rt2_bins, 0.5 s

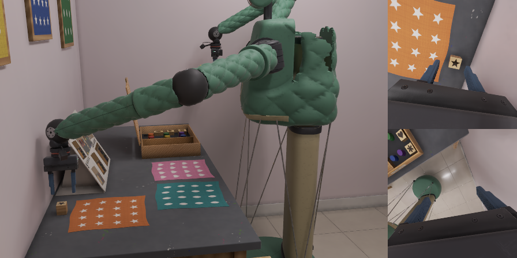R 322 -584 394, 0 0 -100, 0 -100 0, 110. L 808 670 88, -5 17 -98, 96 29 0, 60. Base. Camera 223 1929 635, 9 -97 -24, -100 -9 -1

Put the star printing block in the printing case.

0 128 128 128 128 128 128 0 131 129 118 128 128 128 116 128 128 128
